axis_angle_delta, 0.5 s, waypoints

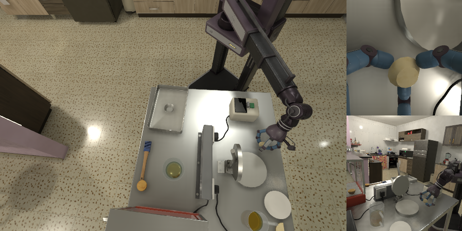R 516 675 50, 50 5 -86, 52 -81 26, 32, tips 0 -22 132, 20 12 132, -23 13 132. Camera 969 620 922, -23 -39 -89, -78 63 -7

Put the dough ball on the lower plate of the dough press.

position: 10.8 3.0 -0.9; rotation: -0.07 0.99 0.07 4.3; gripper: 3.0; thumb: 0.0 0.1 0.0; index: -0.1 -0.1 -0.1; middle: 0.1 0.0 -0.1
